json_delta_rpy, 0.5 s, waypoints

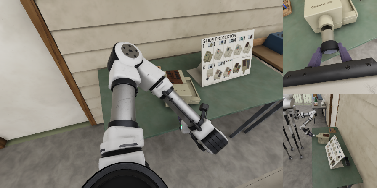R 500 -329 79, 73 -20 -65, -26 -97 1, 46. Base. Camera 246 -25 620, 64 -20 -74, -30 -95 0

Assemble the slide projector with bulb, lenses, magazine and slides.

{"arm": {"position": {"x": 5.8, "y": -1.5, "z": -9.9}, "rotation": {"roll": 0.3, "pitch": -0.3, "yaw": -0.3}, "grip": 0.33}, "base": {"forward": 0.1, "left": -0.2, "turn_left": 0.0}}
